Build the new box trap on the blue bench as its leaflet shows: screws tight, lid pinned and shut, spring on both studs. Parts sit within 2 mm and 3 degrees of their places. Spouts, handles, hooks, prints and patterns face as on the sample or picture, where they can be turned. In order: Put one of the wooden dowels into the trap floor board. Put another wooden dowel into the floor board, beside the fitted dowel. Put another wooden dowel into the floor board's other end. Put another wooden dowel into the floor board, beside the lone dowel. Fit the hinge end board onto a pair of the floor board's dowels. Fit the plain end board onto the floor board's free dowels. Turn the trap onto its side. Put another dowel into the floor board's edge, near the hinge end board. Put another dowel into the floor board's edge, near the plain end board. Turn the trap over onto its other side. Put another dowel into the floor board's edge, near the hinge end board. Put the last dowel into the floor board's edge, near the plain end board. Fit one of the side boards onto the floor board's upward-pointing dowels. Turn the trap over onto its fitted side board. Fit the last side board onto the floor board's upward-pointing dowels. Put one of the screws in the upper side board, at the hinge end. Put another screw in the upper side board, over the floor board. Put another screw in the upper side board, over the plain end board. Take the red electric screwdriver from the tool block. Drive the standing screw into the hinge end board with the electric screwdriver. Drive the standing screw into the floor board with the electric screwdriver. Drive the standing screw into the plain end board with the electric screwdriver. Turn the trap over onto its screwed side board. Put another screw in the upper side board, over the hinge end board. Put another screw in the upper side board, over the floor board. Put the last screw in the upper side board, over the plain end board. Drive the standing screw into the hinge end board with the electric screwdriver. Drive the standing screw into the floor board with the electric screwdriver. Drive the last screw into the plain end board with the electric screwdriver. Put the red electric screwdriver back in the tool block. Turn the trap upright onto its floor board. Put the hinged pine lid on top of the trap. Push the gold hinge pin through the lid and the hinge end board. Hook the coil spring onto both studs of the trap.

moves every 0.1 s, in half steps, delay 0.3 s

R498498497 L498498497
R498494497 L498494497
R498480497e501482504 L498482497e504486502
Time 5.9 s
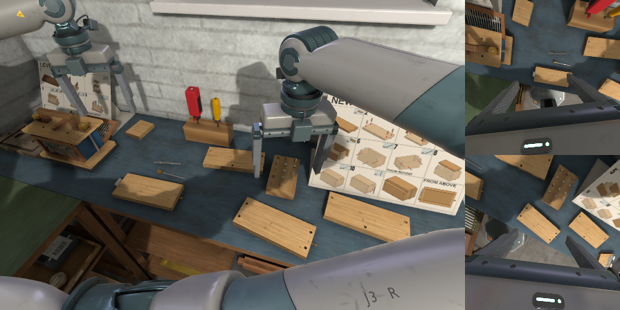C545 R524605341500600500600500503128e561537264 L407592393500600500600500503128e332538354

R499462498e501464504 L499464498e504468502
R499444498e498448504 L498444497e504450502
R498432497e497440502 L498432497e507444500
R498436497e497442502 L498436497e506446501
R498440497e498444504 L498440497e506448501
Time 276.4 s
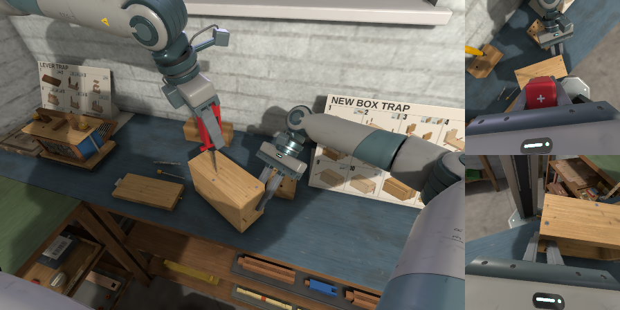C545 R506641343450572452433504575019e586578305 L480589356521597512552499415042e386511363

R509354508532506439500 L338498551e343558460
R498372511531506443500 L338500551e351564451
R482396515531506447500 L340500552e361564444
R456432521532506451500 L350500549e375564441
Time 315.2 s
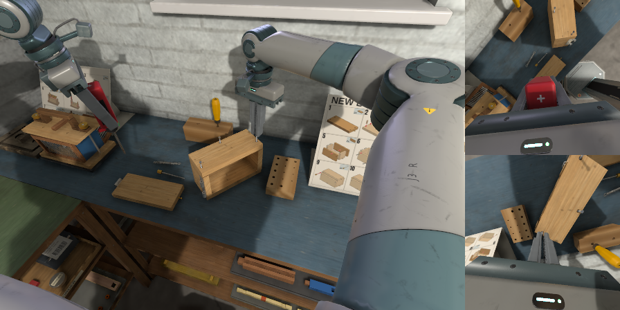C545 R513618394500600500425500566006e562549324 L415589378521597512552499415042e321535344

R501514496
R501520496
R503520497
R503514495
hold
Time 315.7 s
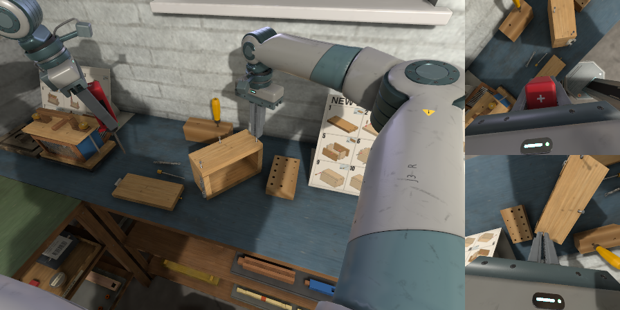C545 R512620394500600500425500566006e562549324 L415589378521597512552499415042e321535344

hold
hold
R501500497498500501513
hold
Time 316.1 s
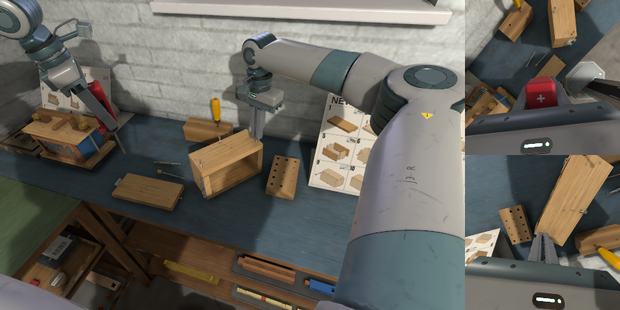C545 R513622394500600501425500566006e562551324 L415589378521597512552499415042e321535344

hold
hold
hold
hold
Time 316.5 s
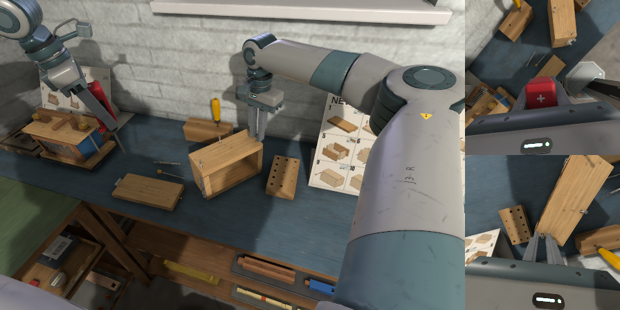C545 R513622394500600500425500566019e562551324 L415589378521597512552499415042e321535344

R501484496 L515496495500496500500
R501470496 L533496491500490500500
R503458495502502499500e497476497 L567498486501482502500
R504458494503504501500e499474496 L599498481501474502500
R507470489506514504500 L630498479501466502500e623434564
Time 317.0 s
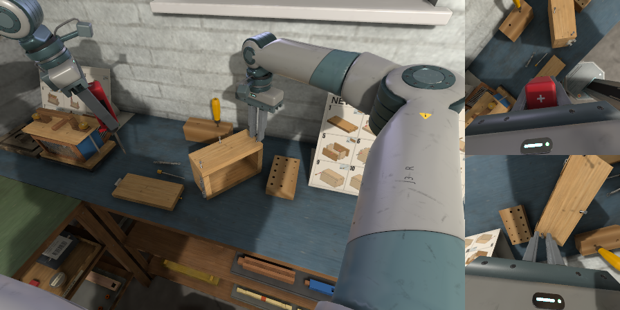C545 R512621394500600500425500566019e562551324 L416589378521597512553499415042e321535344

R511484484511528509500 L650498477500460500500e648426564
R516494473518546515500 L658498474500458500500e663428559
R519496468523558520531 L659498472499458498500e673436549
R521496461524568526500 L651496472501460497500e666444537
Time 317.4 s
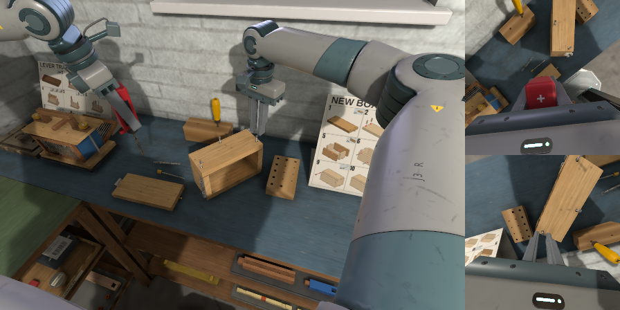C545 R513615393499600502428498569019e563547323 L432589375517597515566500425042e334527352

R520494459524572532500 L635496475501464497500e654456524
R520496459523572537500 L604496482501472497500e619470515
R521498461522572539500 L570498487501480497500
R516504467518570542500 L535498492
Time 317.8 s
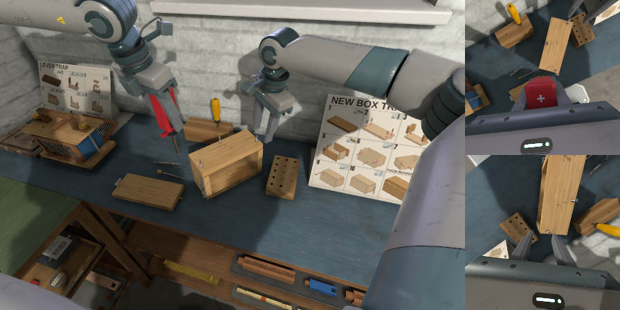C545 R516615388491598517456481588050e575547313 L459590371513597518582500443042e362515361

R510512473515568545500 L513498496
R505522484512566549500
R501530491512564553500
R497538499510562556500
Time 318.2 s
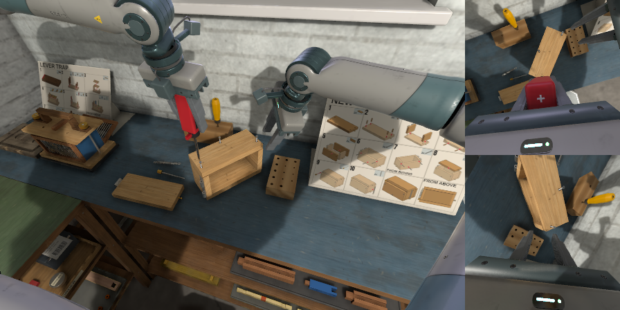C545 R520615382480591535501465593050e590551299 L471590369511597520588500452042e379511362

R497544503509560558500
R495546504508558561500
R495546504506556561500
R493540504505550559500
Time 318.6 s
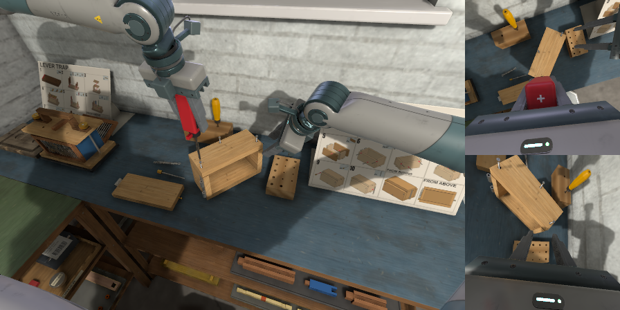C545 R520621381470581551546466582050e599562287 L471590369512597520588499452042e379511362

R494536502504542556500
R496528501503532546500e505566465
R496518499502520531500
R497508499501510516500
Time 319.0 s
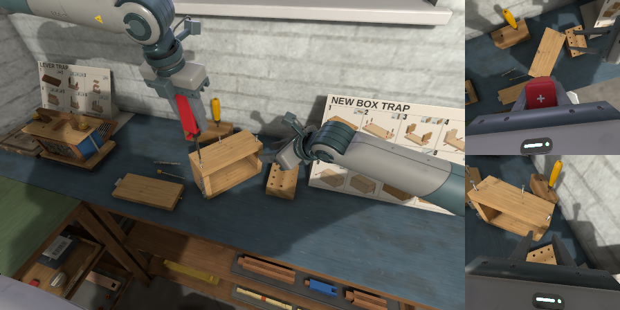C545 R520629382462567564578485561050e604577279 L471590369512597520588500452042e379511362

hold
hold
hold
R497498499500500500500
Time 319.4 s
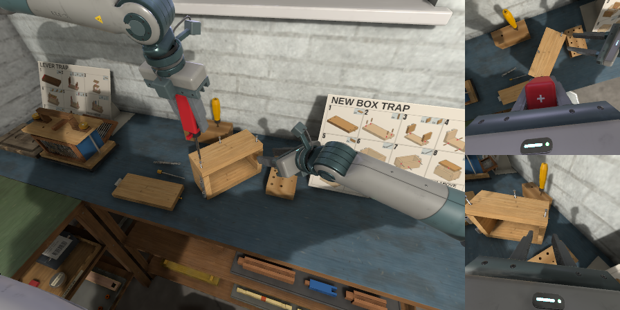C545 R520632383459559569586499552050e604586273 L471590369512597520588500452042e379511362

hold
R496498499 L496498499
R494498500
R494498500
L495498497
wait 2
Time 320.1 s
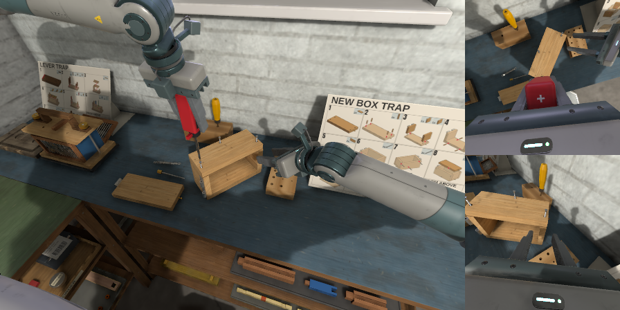C545 R519632383458559569586500551050e604587273 L471590370512597520588500452042e379511362

hold
R492508509
R486518520500502500500
R476532536
R469540546
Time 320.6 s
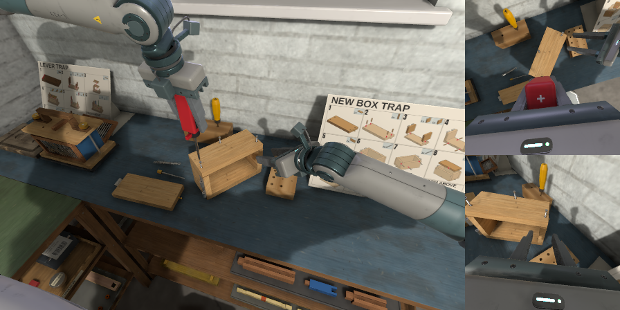C545 R519632383458559569586500551050e604587274 L470590370512597520588500452042e379511362

R465544554
R465544554
R469538546
R475530538
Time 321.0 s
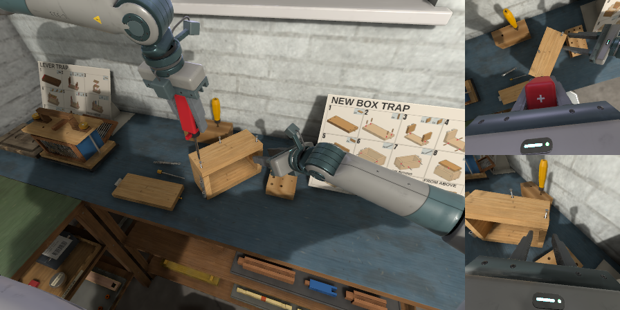C545 R516637388459559569586500551050e601591279 L470590370512597520588500452042e379511362

R484518522
hold
hold
R497498499500500500460
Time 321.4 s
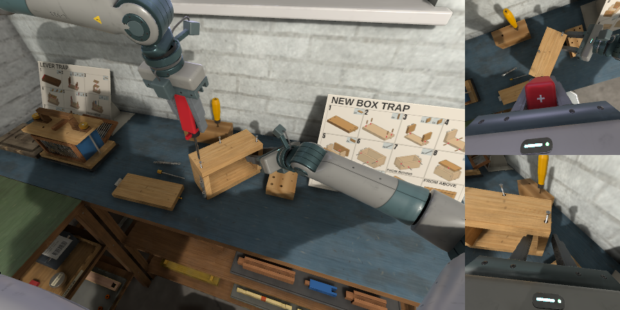C545 R511644397459559569586500551050e595596287 L470590370512597520588500452042e379511362

R497498499500500500460
R497498499500500500460
R499498498500500500481
hold
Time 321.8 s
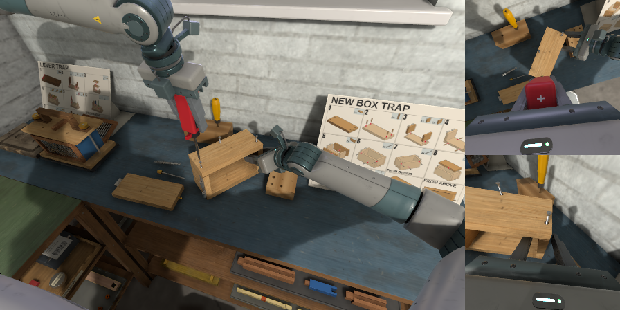C545 R510645398459559570586500551042e594597288 L470590369512597520588500452042e379511362

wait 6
R501498497
hold
hold
hold
L501504497
L501510497
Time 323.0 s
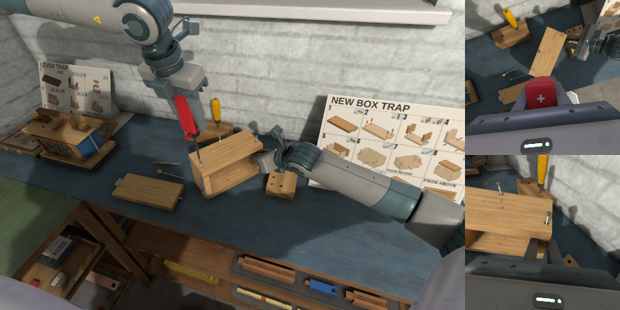C545 R510645398459559569586500551019e594597288 L470590370512597520588500452042e379511362

L501516497
L501516497
L499514496
L499512496
hold
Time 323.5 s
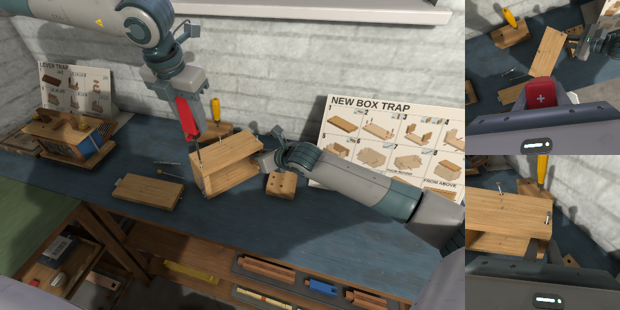C545 R510645398459559569586500551019e594597288 L471591370512597520588500452042e379512363

L497508499
hold
hold
hold
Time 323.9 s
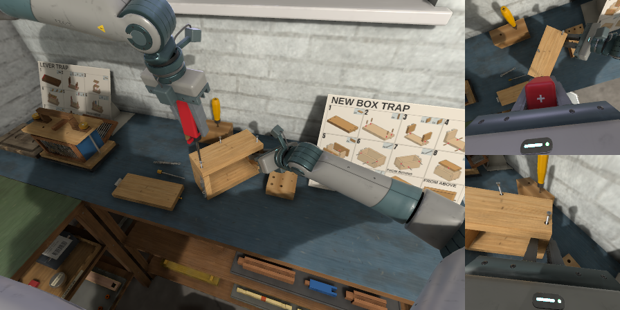C545 R510645398459559570586500551019e594597288 L471593369512597521588499452042e379512363

L497512499501500502500
L499518498
L499526496
L497530497
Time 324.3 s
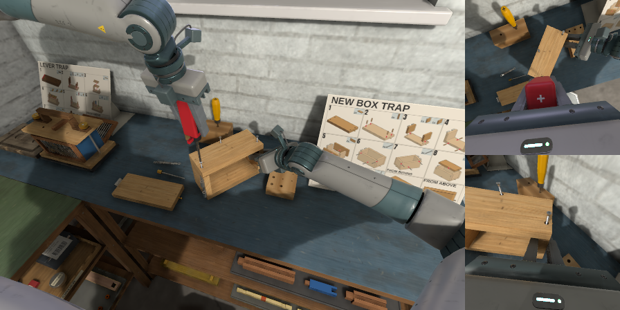C545 R510645398459559569586500551019e594596288 L471593369512597521588500452042e380513363

L496532499
L496534499
hold
hold
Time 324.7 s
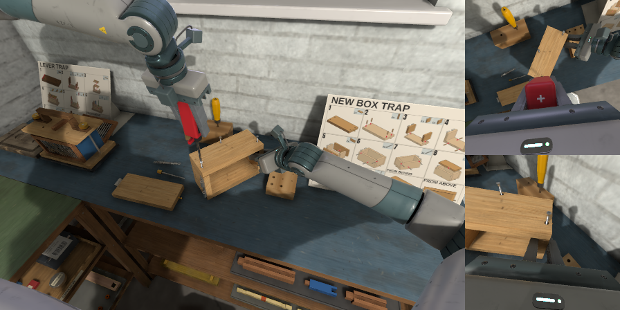C545 R511645398459559570586500551019e594597288 L471593369511597522588500453042e380512363

hold
L497534499
hold
hold
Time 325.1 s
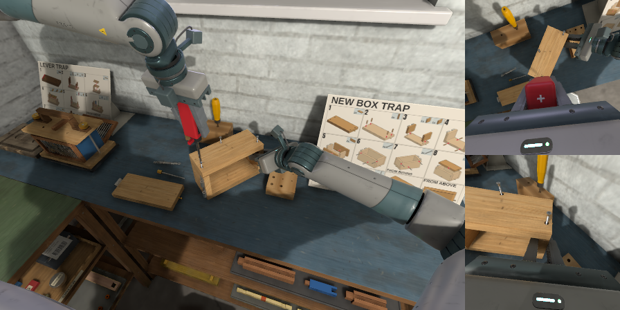C545 R511645398459559570586500550019e594597288 L471593369511597522588501453042e381513364

L497534499
hold
hold
L496534501
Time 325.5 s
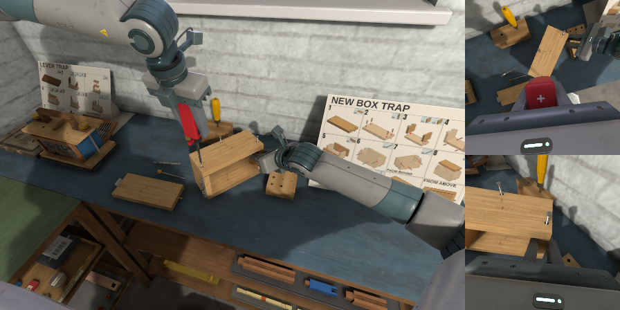C545 R511645398459559570586500551019e594597288 L471594369511597522588501453042e381513364

hold
hold
L497532499
L497532499
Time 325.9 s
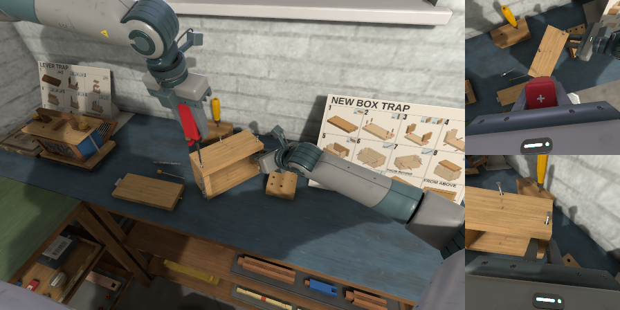C545 R511645398459559570586500551019e594597288 L471594369511597522588501453042e381513364

L497532499
L497532499
L497532499
L497532499
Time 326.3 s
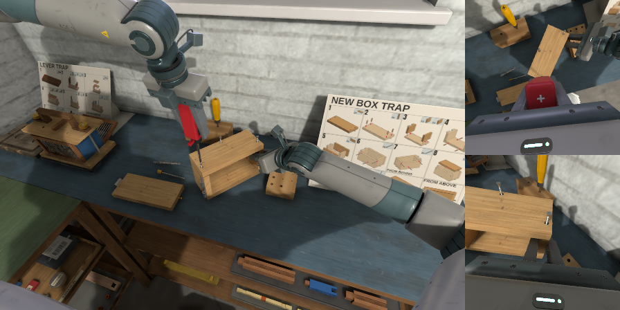C545 R511645398459559569586500550019e594596288 L471595369511597522588501453042e381513364

L497532499
L497532499e501516508
L497532499e501516508
L497532499e501516508
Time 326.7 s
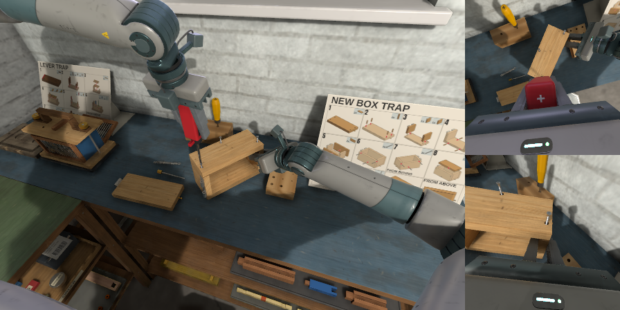C545 R511645398459559569586500550019e594596288 L471595369511597522588501453042e381513364

L497532499e501518510
L497532499e502518512
L497532499e502520512
L497532499e500520513
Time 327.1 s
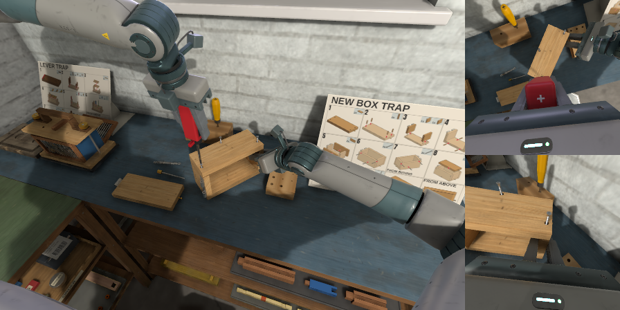C545 R511645398459559569586500550019e594597288 L471595369511597522589501453042e381513364

L497532499e499520511
L498532501e499520511
L498532501e501518510
L497532499
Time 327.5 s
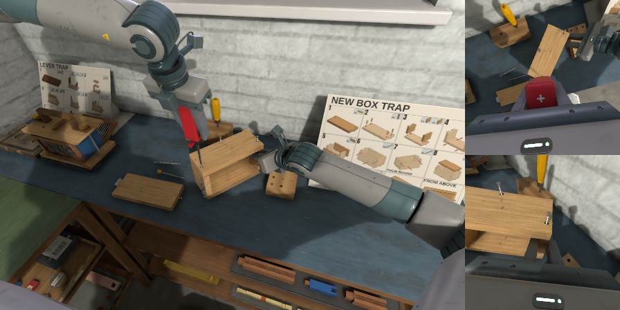C545 R511645398459559569586500550019e594596288 L471596369511597522589501454042e381513364

L497532499
L497532499
hold
L497532499
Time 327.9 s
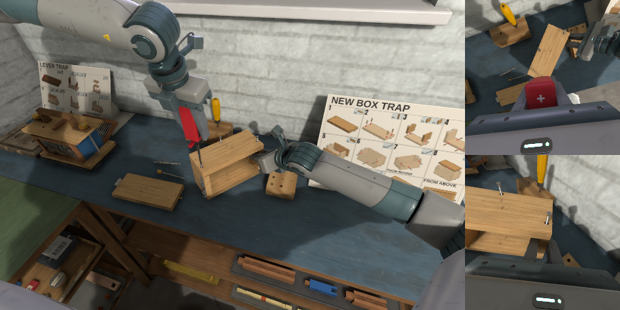C545 R511645398459559569586500550019e594597288 L471596369510597522589501454042e381513364

L497534499
hold
hold
hold
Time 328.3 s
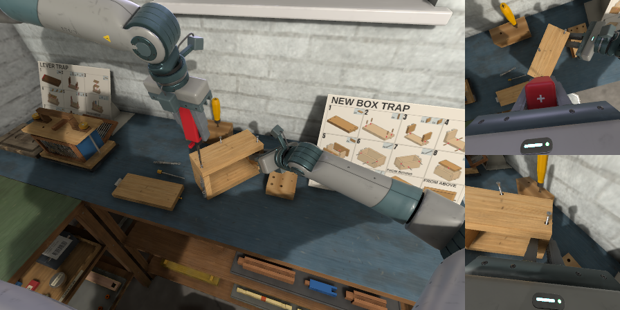C545 R511645398459559569586500550019e594597288 L471596369510597522589501454042e381513364

L498534501
hold
hold
L496534499
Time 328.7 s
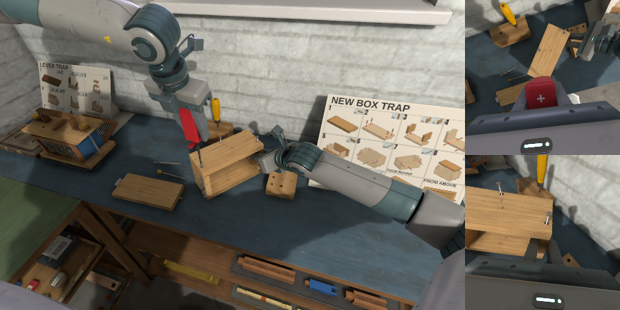C545 R511645398459559569586500550019e594597288 L471597369510597522589501454042e382513364

hold
hold
hold
hold
